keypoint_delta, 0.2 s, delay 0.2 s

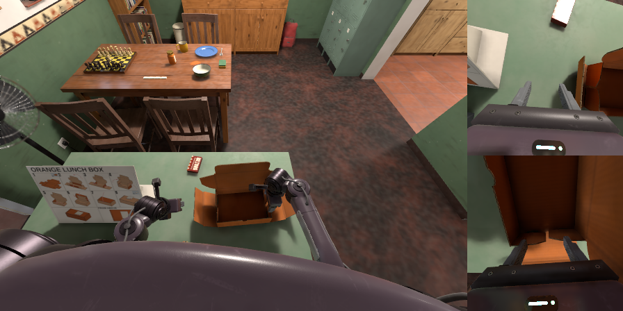R 159 770 280, 0 100 -1, -9 1 100, 74. L -247 720 245, 3 93 38, 99 -7 9, 56. Base. Camera 851, 0 82 57, 100 0 0

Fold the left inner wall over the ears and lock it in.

R500508500500501506501499497 L517554507504499499504501500 B500500500
